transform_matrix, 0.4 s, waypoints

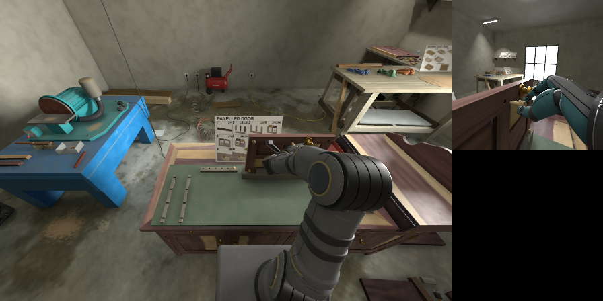R 539 -151 311, 77 -26 -58, 1 -91 42, 4, tips 13 28 104, 13 51 106, 6 38 54. Base. Head 0 45. Camera 21 159 806, 71 0 -71, 0 -100 0
matrix: 0.641 0.008 0.767 0.539 0.326 -0.908 -0.263 -0.151 0.695 0.419 -0.585 0.311; gripper: 0.004; thumb: 0.013 0.028 0.104; index: 0.013 0.051 0.106; middle: 0.006 0.038 0.054
base: 0.000 0.000 0.000
head: 0.001 0.786

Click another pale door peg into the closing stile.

matrix: 0.637 -0.024 0.770 0.551 0.309 -0.907 -0.285 -0.148 0.706 0.420 -0.571 0.311; gripper: 0.001; thumb: 0.013 0.035 0.102; index: 0.014 0.043 0.103
